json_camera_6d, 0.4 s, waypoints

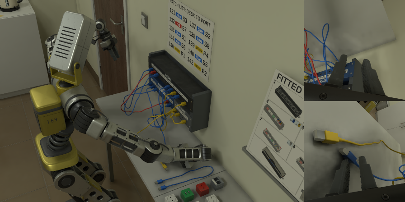R 88 284 1724, -77 18 62, -36 -92 -18, 18. L -209 -259 2014, 40 82 40, 33 -54 77, 28. Base. Camera 1245, 0 -82 -57
{"right": {"position": [0.088, 0.284, 1.724], "rotation": [-0.534, 0.362, -0.764, -0.359, -0.915, -0.183], "gripper": 0.018}, "left": {"position": [-0.209, -0.259, 2.014], "rotation": [-0.853, 0.175, 0.491, 0.332, -0.542, 0.772], "gripper": 0.028}, "base": [0.000, 0.000, 0.000]}

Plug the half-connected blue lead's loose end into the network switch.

{"right": {"position": [0.081, 0.291, 1.704], "rotation": [-0.534, 0.363, -0.764, -0.359, -0.915, -0.184], "gripper": 0.018}, "left": {"position": [-0.209, -0.259, 2.014], "rotation": [-0.853, 0.176, 0.491, 0.332, -0.542, 0.772], "gripper": 0.028}, "base": [0.000, 0.000, 0.000]}
